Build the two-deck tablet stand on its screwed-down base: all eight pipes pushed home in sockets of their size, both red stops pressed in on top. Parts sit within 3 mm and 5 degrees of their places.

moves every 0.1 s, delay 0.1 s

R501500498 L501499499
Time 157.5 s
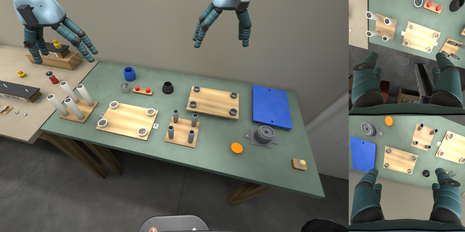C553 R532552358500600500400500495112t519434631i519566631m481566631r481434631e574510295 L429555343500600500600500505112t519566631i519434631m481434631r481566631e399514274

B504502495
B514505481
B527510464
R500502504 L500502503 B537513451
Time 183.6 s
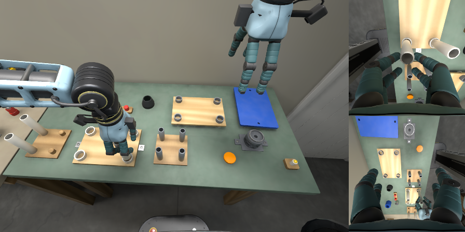C553 R541552326500600500496500400112t519434631i519566631m481566631r481434631e601510280 L465601302500600500504500600024t519520631i519480631m481482631r481519631e395527277

hold
L499500499
hold
hold
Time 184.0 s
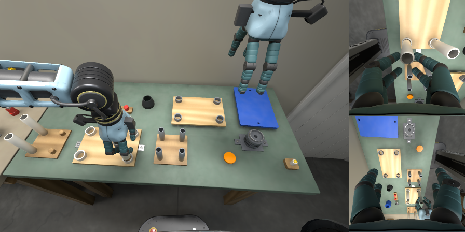C553 R541552326500600500496500400112t519434631i519566631m481566631r481434631e601510280 L465600302500600500504500600024t519520631i519480631m481482631r481519631e395527277

L500501500
L500503500
L500506500
L500509500
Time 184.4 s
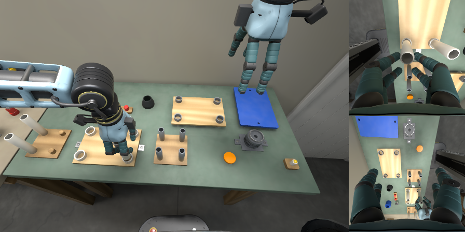C553 R541552326500600500496500400112t519434631i519566631m481566631r481434631e601510280 L465601302500600500504500600024t519520631i519480631m481482631r481519631e395527277

L500511499
L500512499
L500510498
L500508498
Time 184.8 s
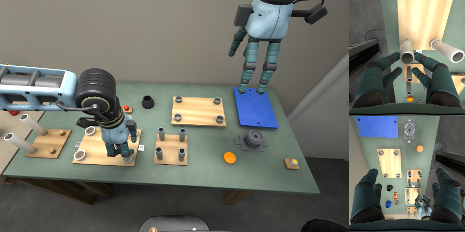C553 R541552326500600500496500400112t519434631i519566631m481566631r481434631e601510280 L465605302500600500504500600024t519520631i519480631m481482631r481519631e395528278

L500505498
Li500501500
L500503499t500499500
L499506499t500501500i500499500m500499500r500501500
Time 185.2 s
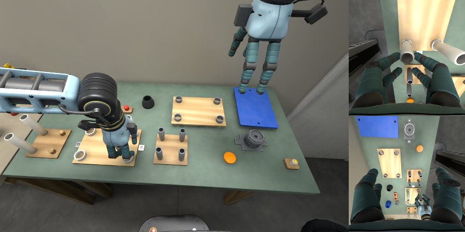C553 R541552326500600500496500400112t519434631i519566631m481566631r481434631e601510280 L465606302500600500504500600024t519520631i519480631m481482631r481519631e395529278

L494514499t500504500i500497500m500496500r500504500
L489523499t500506500i500494500m500494500r500506500
L486532499m500494500
L486537499
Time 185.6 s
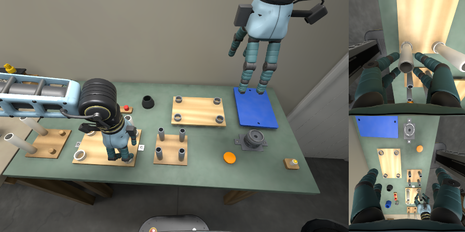C553 R541552326500600500496500400112t519434631i519566631m481566631r481434631e601510280 L463611302500600500504500600032t519524631i519477631m481478631r481523631e394531278

L490536499m500497500
L494531499r500501500e503511505
L497524499
L499519499
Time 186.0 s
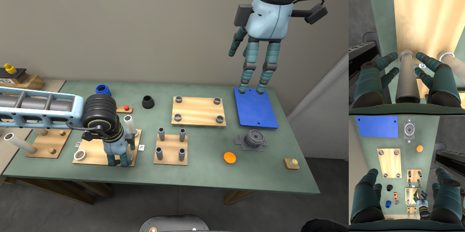C553 R541552326500600500496500400112t519434631i519566631m481566631r481434631e601510280 L460622302500600500504500600036t519526631i519474631m481475631r481525631e393536279

L500516499
L500514499
L499514499
L499513499
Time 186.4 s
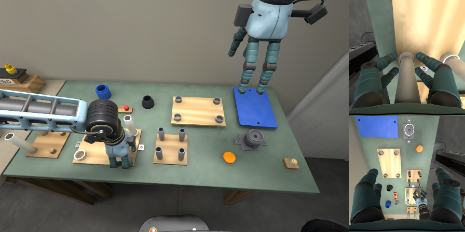C553 R541552326500600500496500400112t519434631i519566631m481566631r481434631e601510281 L460625302500600501504499600036t519526631i519474631m481474631r481525631e394537280

hold
L498513499
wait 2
L498501499
L498488499
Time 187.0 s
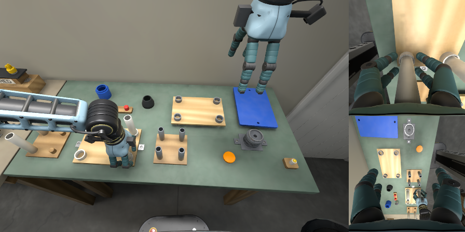C553 R541552327500600500496500400112t519434631i519566631m481566631r481434631e600510281 L460625303500600501504499600036t519526631i519474631m481474631r481525631e394537281

L498467499
R499499499 L499447499
L500435498e493473484
L500435497
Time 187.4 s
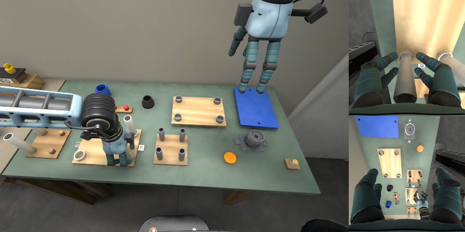C553 R541552326500600500496500400112t519434631i519566631m481566631r481434631e601510280 L460618302500600500504500600036t519526631i519474631m481474631r481525631e393534277

L496446499
L488459503
L471474509
L455483514
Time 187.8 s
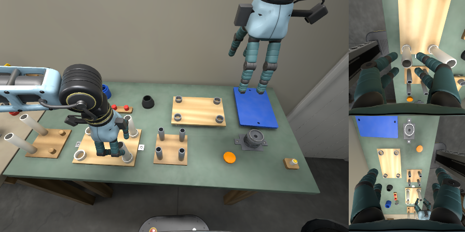C553 R541552326500600500496500400112t519434631i519566631m481566631r481434631e601510280 L459602302500600501504499600036t519526631i519474631m481474631r481525631e390528272

L441491517
L434496519
L430499520
L429501521
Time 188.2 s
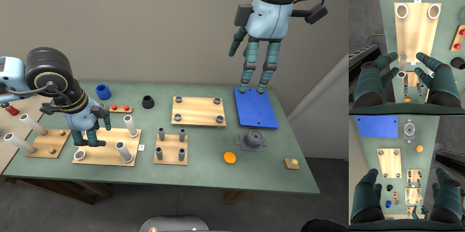C553 R541552326500600500496500400112t519434631i519566631m481566631r481434631e601510280 L443596307501600500504500600036t519526631i519474631m481474631r481525631e382532261

L429501521e487513471
L428502521
L428501521
L428502521
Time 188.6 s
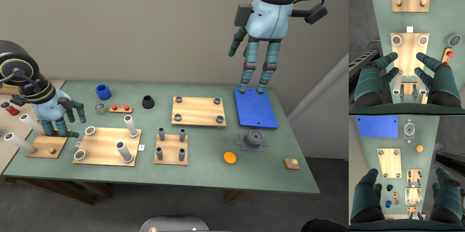C553 R541552326500600500496500400112t519434631i519566631m481566631r481434631e601510280 L422596314501600500504500600036t519526631i519474631m481474631r481525631e377537251

L428501521500500502500
L429501521
L429501521
L432501520
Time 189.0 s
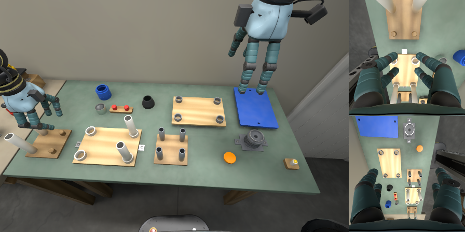C553 R541552326500600500496500400112t519434631i519566631m481566631r481434631e601510280 L399597321501600500504500600036t519526631i519474631m481474631r481525631e376540247

L441501518
L453500514
L470500509
hold
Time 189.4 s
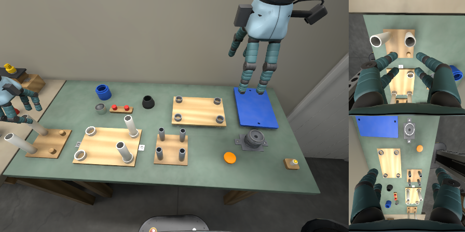C553 R541552326500600500496500400112t519434631i519566631m481566631r481434631e601510280 L380598326501600499504501600036t519526631i519474631m481474631r481525631e377540250

hold
hold
hold
hold
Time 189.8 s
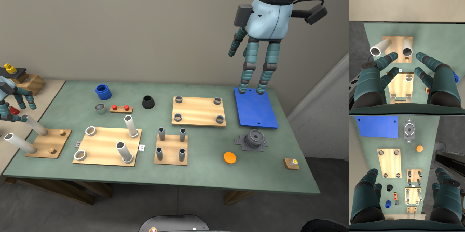C553 R541552326500600500496500400112t519434631i519566631m481566631r481434631e601510280 L376598327500600500504500600036t519526631i519474631m481474631r481525631e377540251

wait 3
L502498499
hold
hold
L502499499
hold
hold
L502509499e501498502
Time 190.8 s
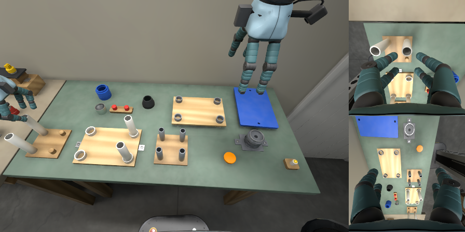C553 R541552326500600500496500400112t519434631i519566631m481566631r481434631e601510280 L376598327500600500504500600036t519526631i519474631m481474631r481525631e377540251

L502519499e501500503
L502528499e501502503
L502529499
L501522498
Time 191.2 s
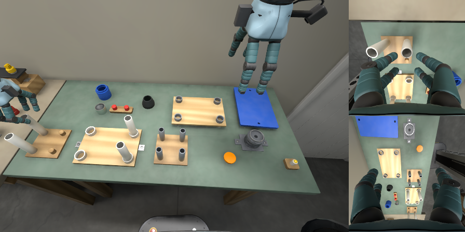C553 R541552326500600500496500400112t519434631i519566631m481566631r481434631e601510280 L377602328500600500504500600036t519526631i519474631m481474631r481525631e377540251

hold
hold
Lt500494499i500506499m500504500r500496500
hold
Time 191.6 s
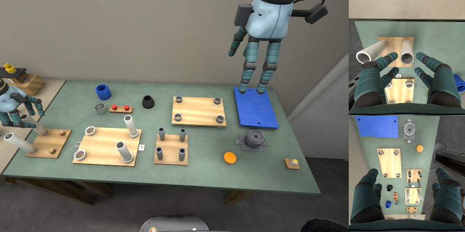C553 R541552326500600500496500400112t519434631i519566631m481566631r481434631e601510280 L377608327500600500504500600036t519526631i519474631m481474631r481525631e377541251

Lt500495500i500505500m500504500r500496500
Lt500499500i500502500
Lt500496499i500507498m500507498r500493498
Lt500492497i500513496m500513496r500487496
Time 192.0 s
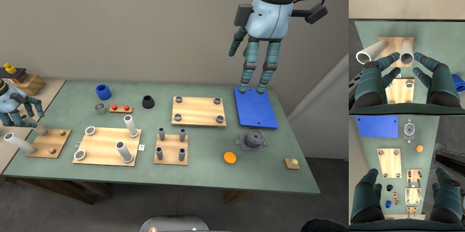C553 R541552326500600500496500400112t519434631i519566631m481566631r481434631e601510280 L377608327500600500504500600026t519521631i519479631m481478631r481522631e377541251

L501497499
L501488499t500494498i500509497m500506498r500494498
L502478499t500494499m500501500r500499500
L504471499t500496499i500507498m500498501r500503501
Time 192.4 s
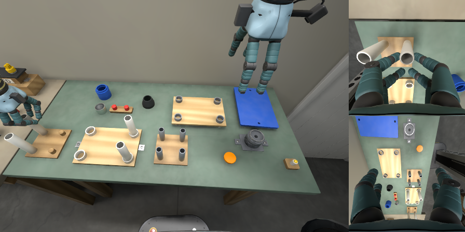C553 R541552326500600500496500400112t519434631i519566631m481566631r481434631e601510280 L377607327500600500504500600021t519519630i519481630m481489627r481510627e377541251

L510470499t500497500i500505499m500496502r500504502
L524475499t500498500i500503499m500495502r500505502
L540482500
L554491500i500503499m500496501r500504501
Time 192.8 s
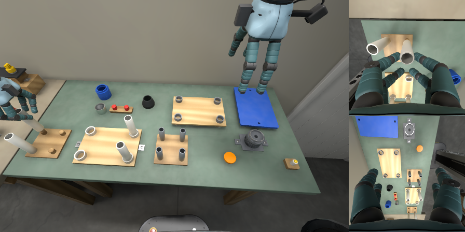C553 R541552326500600500496500400112t519434631i519566631m481566631r481434631e601510280 L378600327500600500504500600022t519519631i519481631m481487629r481513629e377539250

L563497500t500498500i500502500m500497501e505492512
L567502499t500499500m500497501r500503501e507490516
L568505498500500499500i500501500
L568506498m500498501r500502501
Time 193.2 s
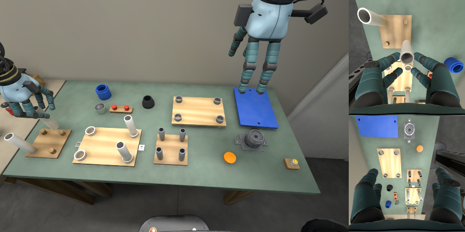C553 R541552326500600500496500400112t519434631i519566631m481566631r481434631e601510280 L396597328499600500504500600023t519520631i519480631m481483630r481517630e378537253

L566507498
L557507499
L546507499m500499500r500501500
L530505499i500501500
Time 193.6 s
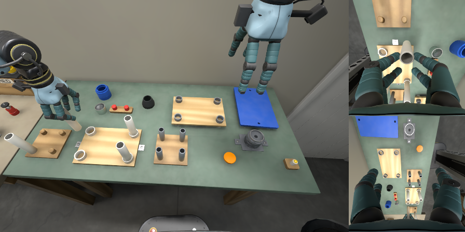C553 R541552326500600500496500400112t519434631i519566631m481566631r481434631e601510280 L416599328499600500504500600024t519520631i519480631m481481631r481518631e381535260

Lr500501500
Lm500499500
hold
hold
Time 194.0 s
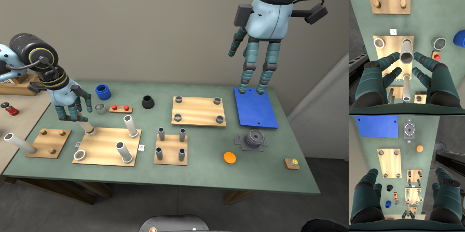C553 R541552326500600500496500400112t519434631i519566631m481566631r481434631e601510280 L423600328500600500504500600024t519520631i519480631m481481631r481519631e383534264

hold
hold
hold
Lt500500499
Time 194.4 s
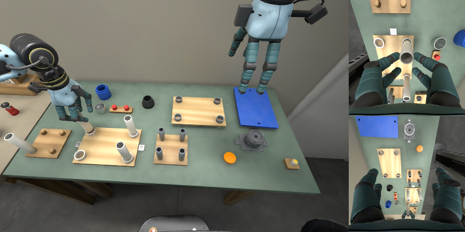C553 R541552326500600500496500400112t519434631i519566631m481566631r481434631e601510280 L423601328500600500504500600024t519520631i519479631m481480631r481519631e383534264

hold
L499499499
Lt500498500i500504499m500502500r500498500
Lt500495499i500509497m500507498r500493498
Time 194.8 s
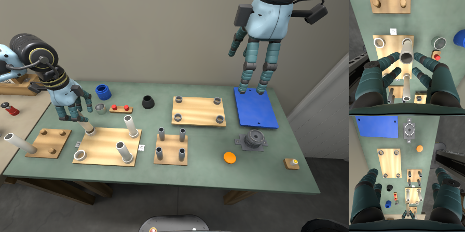C553 R541552326500600500496500400112t519434631i519566631m481566631r481434631e601510280 L423601328500600500504500600024t519520631i519480631m481480631r481519631e383534264

Lt500491498i500514495m500512496r500488496
Lt500492498i500512496r500491497
Lt500494499i500509498m500504499r500496499
L501499498t500496499i500506498m500497501r500503501
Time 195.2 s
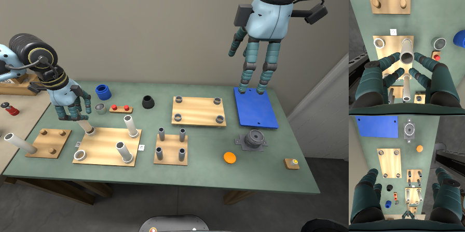C553 R541552326500600500496500400112t519434631i519566631m481566631r481434631e601510280 L423601328500600500504500600021t519519631i519482631m481489628r481511628e383534264

L502501498t500497499i500504499m500494502r500506502
L502502497t500498499i500504499m500494502r500506502
L502506497i500503499
L502508498t500499500m500497501r500503501
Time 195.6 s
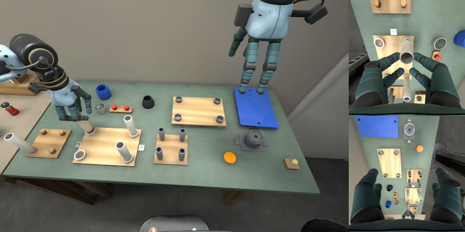C553 R541552326500600500496500400112t519434631i519566631m481566631r481434631e601510280 L423601328500600500504500600022t519519631i519481631m481486629r481514629e383534264

L501511499i500502499m500497501r500503501
L501512499
L500511500e502498503
L501508500i500502500e502498503
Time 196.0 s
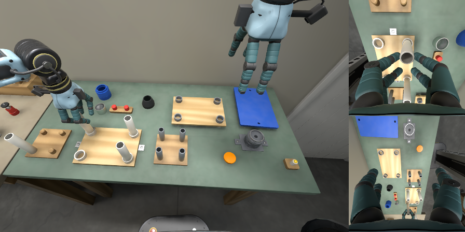C553 R541552326500600500496500400112t519434631i519566631m481566631r481434631e601510280 L424604328500600500504500600023t519520631i519480631m481483630r481517630e383535264

L501504500
L501503499t500499500i500502500
L500503499i500501500
L499506499t500501500i500499500m500499500r500501500
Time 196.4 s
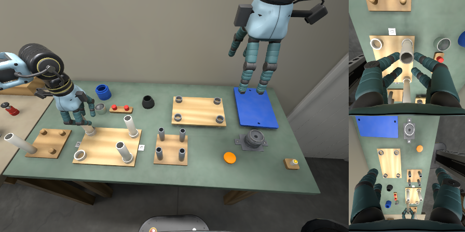C553 R541552326500600500496500400112t519434631i519566631m481566631r481434631e601510280 L424606328500600500504500600023t519519631i519480631m481482631r481518631e384535265

L494514499t500503500i500497500m500497500r500503500
L489523499t500506500i500494500m500494500r500506500
L486531500m500494500r500506500
L486536500i500497500m500495500r500505500
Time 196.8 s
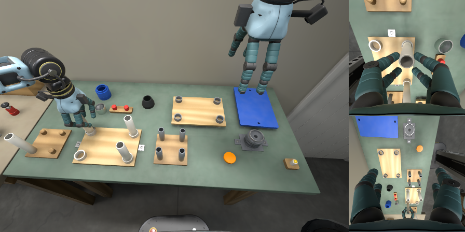C553 R541552326500600500496500400112t519434631i519566631m481566631r481434631e601510280 L422610328500600500504500600029t519522631i519478631m481480631r481520631e383536265

L490535500
L495531499r500502500
L498524499
L500519499
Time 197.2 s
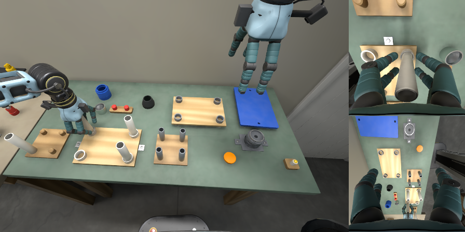C553 R541552326500600500496500400112t519434631i519566631m481566631r481434631e601510280 L419619328500600499504501600035t519526631i519475631m481475631r481525631e383540266

L500516499
L500514498
L500514498
hold
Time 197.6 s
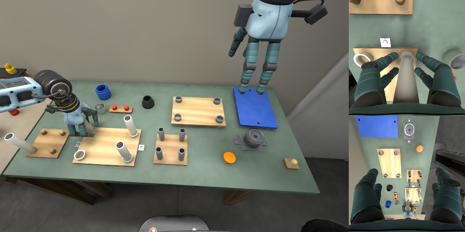C553 R541552326500600500496500400112t519434631i519566631m481566631r481434631e601510281 L418625329500600500504500600035t519526631i519475631m481475631r481525631e383541267

hold
hold
hold
hold
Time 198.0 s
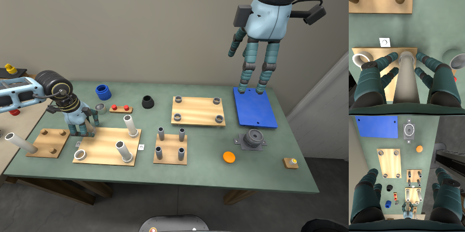C553 R541552327500600500496500400112t519434631i519566631m481566631r481434631e600510281 L418625330500600501504499600035t519526631i519475631m481475631r481525631e383541268

L498501497
L498489498
L499470498
L500450499
L501437497
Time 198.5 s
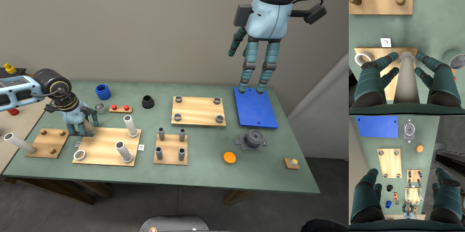C553 R541552326500600500496500400112t519434631i519566631m481566631r481434631e601510280 L419623329500600500504500600035t519526631i519475631m481475631r481525631e383541266

L501436497
L499445497
L494457496
L480471491
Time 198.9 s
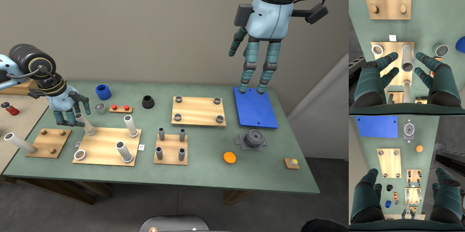C553 R541552326500600500496500400112t519434631i519566631m481566631r481434631e601510280 L419604329500600501504499600035t519526631i519475631m481475631r481525631e382537262

L466482483
L452490476
L443495472
L439499470
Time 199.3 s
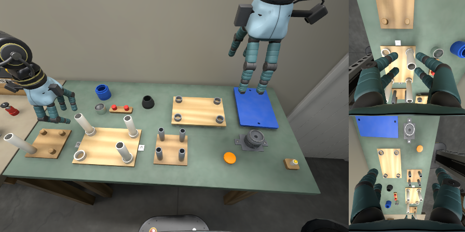C553 R541552326500600500496500400112t519434631i519566631m481566631r481434631e601510280 L410597324500600500504500600035t519526631i519475631m481475631r481525631e378537254

L437501470
L437502470
L439503471
L448502475
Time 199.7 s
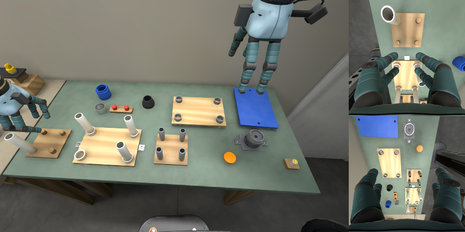C553 R541552326500600500496500400112t519434631i519566631m481566631r481434631e601510280 L394596317501600500504500600035t519526631i519475631m481475631r481525631e375544240

L459502479
L474501487
hold
L495500497
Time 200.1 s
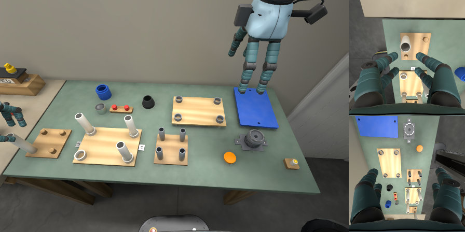C553 R541552326500600500496500400112t519434631i519566631m481566631r481434631e601510280 L377597309501600500504500600035t519526631i519475631m481475631r481525631e374548232

hold
hold
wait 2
L501509499
L501519499500500501500
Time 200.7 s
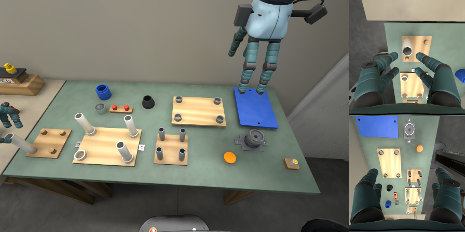C553 R541552326500600500496500400112t519434631i519566631m481566631r481434631e601510280 L376598308500600500504500600035t519526631i519475631m481475631r481525631e374548232

L501528499
L501529499
L501522499
hold
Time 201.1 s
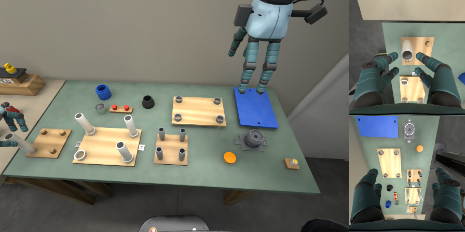C553 R541552326500600500496500400112t519434631i519566631m481566631r481434631e601510280 L376604308500600500504500600035t519526631i519475631m481475631r481525631e374548232

hold
Lt500495500i500505500m500504500r500496500
hold
Lt500495500m500504500r500496500
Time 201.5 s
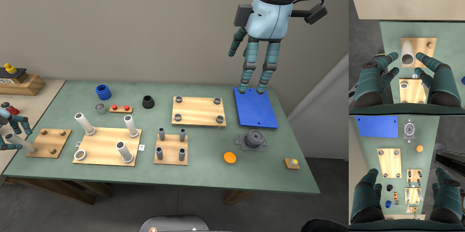C553 R541552326500600500496500400112t519434631i519566631m481566631r481434631e601510280 L376608308500600500504500600035t519526631i519475631m481475631r481525631e374548232

Li500504499m500503500r500497500
L501497499t500494498i500509497m500508498r500492498
L501488499t500491497i500515495m500513496r500487496
L501478499t500491497m500513496r500487496
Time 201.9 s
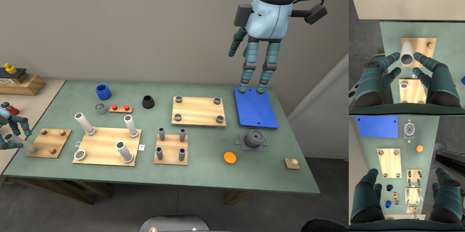C553 R541552326500600500496500400112t519434631i519566631m481566631r481434631e601510280 L376608308499600500504500600024t519520631i519480631m481480631r481520631e374548232

L504471499i500512497m500507498r500493498
L510470498t500494499i500508498m500499501r500501501
L525475496t500497499i500505499m500494502r500506502
L540482494m500493502r500507502
